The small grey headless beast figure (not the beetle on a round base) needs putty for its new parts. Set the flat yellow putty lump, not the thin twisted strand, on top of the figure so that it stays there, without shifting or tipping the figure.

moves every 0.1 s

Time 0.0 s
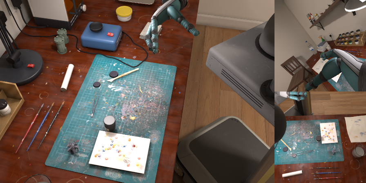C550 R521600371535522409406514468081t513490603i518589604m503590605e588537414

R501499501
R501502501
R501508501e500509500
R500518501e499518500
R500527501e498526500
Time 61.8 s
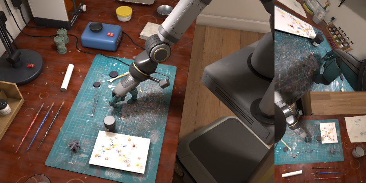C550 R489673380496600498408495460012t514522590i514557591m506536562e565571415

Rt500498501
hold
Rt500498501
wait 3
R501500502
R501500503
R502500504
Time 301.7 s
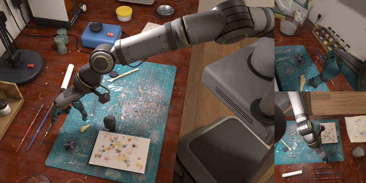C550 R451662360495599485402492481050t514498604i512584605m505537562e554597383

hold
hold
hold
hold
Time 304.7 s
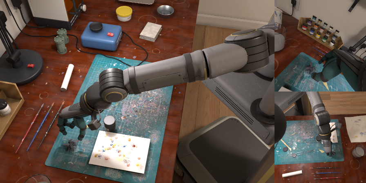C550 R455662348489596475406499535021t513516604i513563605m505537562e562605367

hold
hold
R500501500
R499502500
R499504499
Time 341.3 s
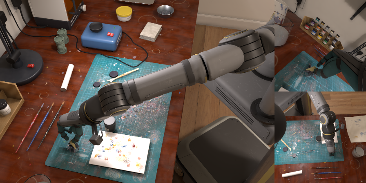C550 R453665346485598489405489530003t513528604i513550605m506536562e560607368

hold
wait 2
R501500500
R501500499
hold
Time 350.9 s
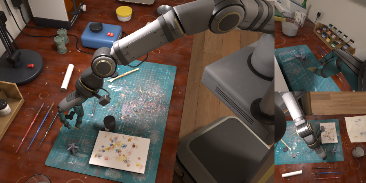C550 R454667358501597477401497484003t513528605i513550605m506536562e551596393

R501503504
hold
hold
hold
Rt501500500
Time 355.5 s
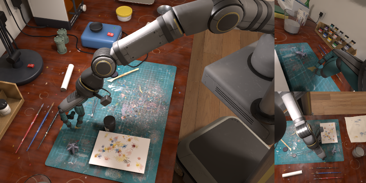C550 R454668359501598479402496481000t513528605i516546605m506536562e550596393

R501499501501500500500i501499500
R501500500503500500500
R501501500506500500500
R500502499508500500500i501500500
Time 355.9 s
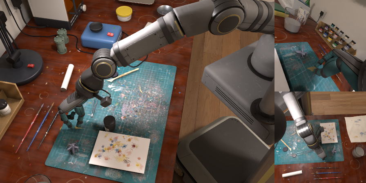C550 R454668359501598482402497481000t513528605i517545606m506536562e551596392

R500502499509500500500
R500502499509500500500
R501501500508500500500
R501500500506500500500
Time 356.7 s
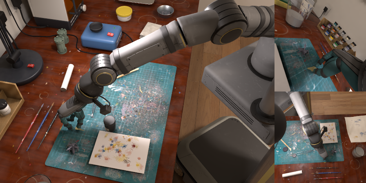C550 R454669359501600495402500480000t513528605i518545606m506536562e552599386

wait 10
Ri500499500
hold
hold
Ri501501500
hold
Ri500501500
Ri500499500
hold
hold
Ri500501500
Ri500501500
hold
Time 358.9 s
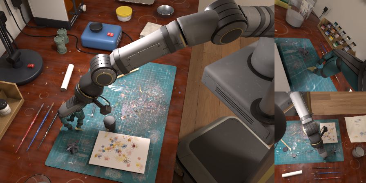C550 R454669359501600495402500480000t513528605i518545606m506536562e552599386

Ri500499500
hold
hold
Ri500501500
Ri500501500
hold
hold
Ri500499500
hold
hold
Ri500501500
Ri500501500
hold
hold
Ri499499500
hold
hold
Ri500501500
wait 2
Rt500496500i501499500
Ri500498499
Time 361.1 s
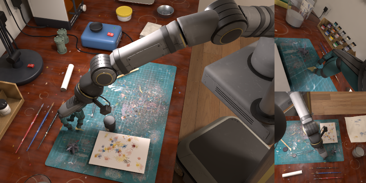C550 R454669359501600495402500480001t513528605i518546606m506536562e552599386

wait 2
Ri500499499
Ri500498499
Ri500498499
Ri500498499
Ri500499499
hold
Ri500499499
hold
Ri500498499
hold
Ri500499499
hold
Ri500499499
hold
Ri500499499
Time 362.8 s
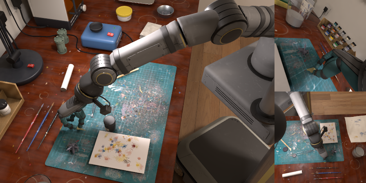C550 R454669359501600495402500480000t513524605i518538601m506536562e552599386

hold
Ri500499499
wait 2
R500500501
R500501501
hold
R501501501
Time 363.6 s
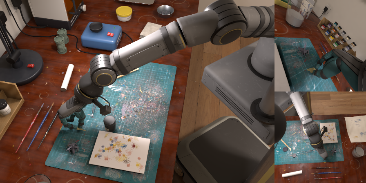C550 R454670359501600495402500480000t513524605i518537599m506536562e552599386

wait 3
Ri500502502
hold
hold
Ri500502502
R500499501
Ri500502501
hold
hold
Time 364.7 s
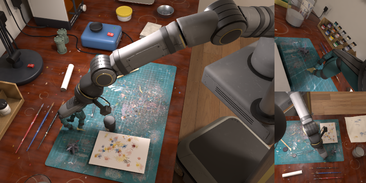C550 R454670359501600495402500480002t513524605i518541603m506536562e552599386

hold
Rt500505500
hold
Rt500505500
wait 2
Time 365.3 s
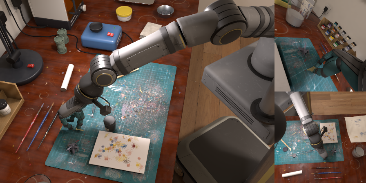C550 R454670359501600495402500480000t513529605i518542603m506536562e552599386

hold
hold
hold
hold
Rt500497499
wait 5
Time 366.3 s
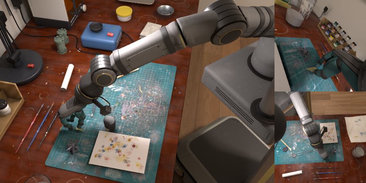C550 R454670359501600495402500480000t513527604i518541603m506536562e552599386

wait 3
Rt505499501i500504502
hold
hold
Rt504500500i500502501
hold
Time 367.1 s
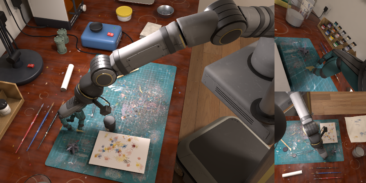C550 R454670359501600495402500480003t519525605i518546605m506536562e552599386

Rt503500500
Rt503500500
hold
Rt502500500
Rt502500500
hold
Rt502500500
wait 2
Rt501504500
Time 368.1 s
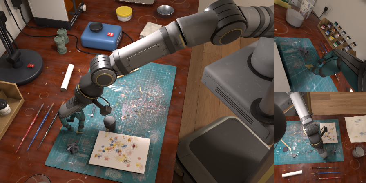C550 R454670359501600495402500480004t524525605i518546606m506536562e552599386

hold
Rt501504500
Rt501504500
hold
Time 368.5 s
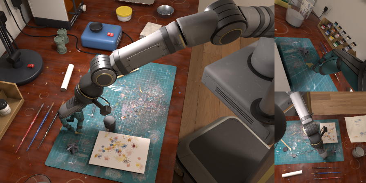C550 R454670359501600495402500480000t526530605i518546606m506536562e552599386

hold
hold
Rt501500500
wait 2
Rt492501500
hold
Rt492501500
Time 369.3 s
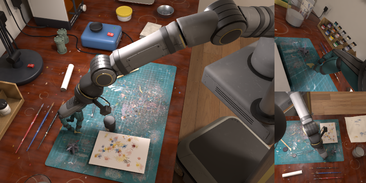C550 R454670359501600495402500480000t521532605i518546606m506536562e552599386

Rt493501500
Rt494501500
hold
hold
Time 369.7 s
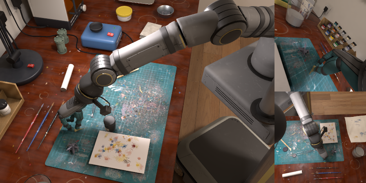C550 R454670359501600495402500480000t514533605i518546606m506536562e552599386

hold
hold
Ri500497499
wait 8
Rt500498499
hold
hold
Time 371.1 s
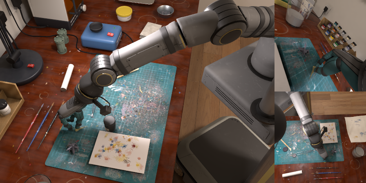C550 R454670359501600495402500480000t513532604i518544605m506536562e552599386

Rt500497500
hold
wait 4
Rt500495500i500503500
hold
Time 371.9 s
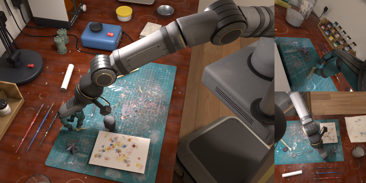C550 R454670359501600495402500480000t513528604i518544605m506536562e552599386

hold
Ri500503500
hold
Ri500503500
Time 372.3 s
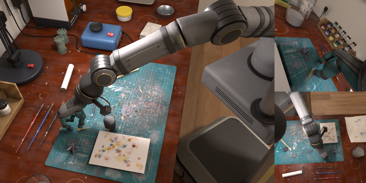C550 R454670359501600495402500480005t513524604i518548604m506536562e552599386

Ri500503500
Ri500503500
Ri500504500
Ri500504501
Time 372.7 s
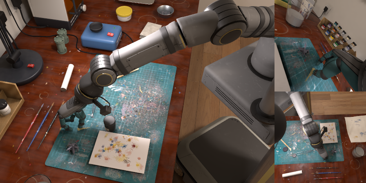C550 R454670359501600495402500480008t513524604i518552604m506536562e552599386

Ri500505501
hold
hold
R501499500506499503500i500501500
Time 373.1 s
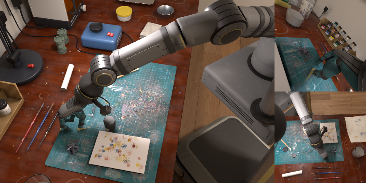C550 R454670359501600495402500480010t513524604i518556605m506536562e552599386

R500498498512498506500
R501497497518497508500
R501498497520496509500
R501498497521496510500
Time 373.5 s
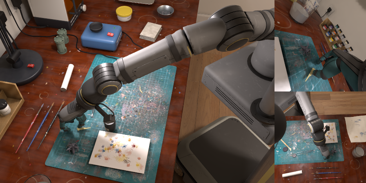C550 R453669359493599513403496477010t513524604i518556605m506536562e554600381

R501499496520496510500
R501499496521496510500
R501499496520496509500
R501500497519495508500
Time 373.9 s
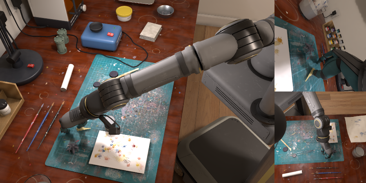C550 R453669358483593532404493472010t513524604i518556605m506536562e558603372

R500499497517496507500
R500500498512497505500
hold
hold
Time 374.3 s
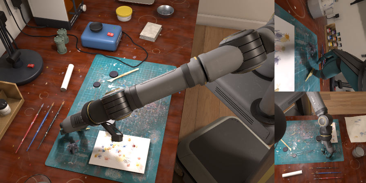C550 R453669357476586545406491467010t513524604i518556605m506536562e560606368

R501499501
hold
hold
R501500501
R500501501
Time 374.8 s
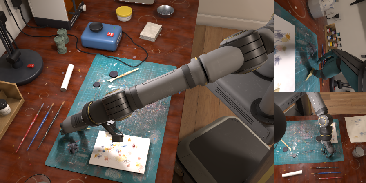C550 R453669357476586545406491467010t513524604i518556605m506536562e561606368

hold
R500501502
hold
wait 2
R502500502
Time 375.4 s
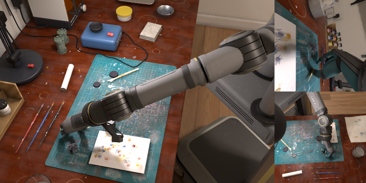C550 R453670358476586545406491467010t513524604i518556605m506536562e561607368

R503500502
R505500503
R505499503t500499501
R506499504t500498501
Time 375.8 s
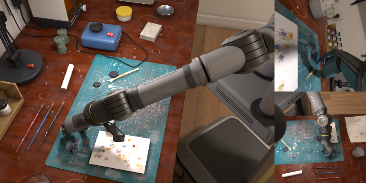C550 R454670358476586545406491467009t512525604i518556605m506536562e562606367

R505499504t501497501
R505499504t501496501
R505500504t501496500
Rt501496500
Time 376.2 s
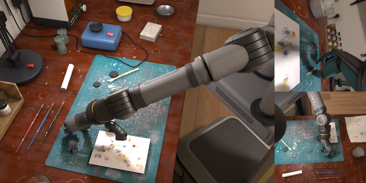C550 R456670359476586545406491467011t512524605i518556605m506536562e563604366

Rt501497499
hold
Rt502499500
Rt502501500
Rt502503501
Rt502503501
R501499502
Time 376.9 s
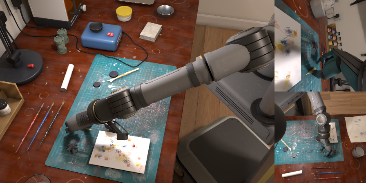C550 R456670359476586545406491467011t513523605i518556605m506536562e563603366

R501500504t501504500
R502500505
R502500506
R503500506t500500499
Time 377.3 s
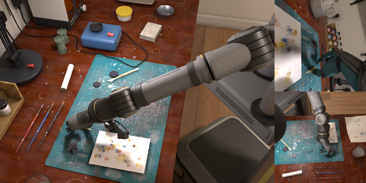C550 R457670360476586545406491467007t514527605i518556605m506536562e564602366

R503500506t499497499
Rt498497499
Rt498495500
R501499502t499497501
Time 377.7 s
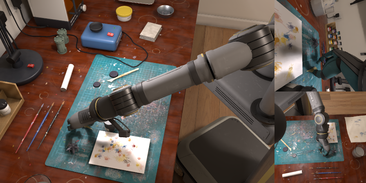C550 R457670361476586545406491467009t512525604i518557605m506536562e564601366

Rt500499501
hold
Rt501501500
R500499501499500500500t501501500
R500498502494502500500
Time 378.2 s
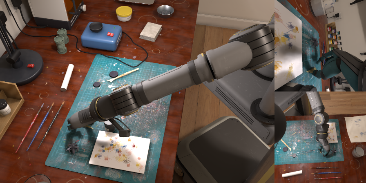C550 R457670361476586545406491467010t512524605i518557605m506536562e564601366

R500497503487504501500t502502500
R500497505482507501500
R500497506479508502500t500501500
R500497506477510503500t500499500
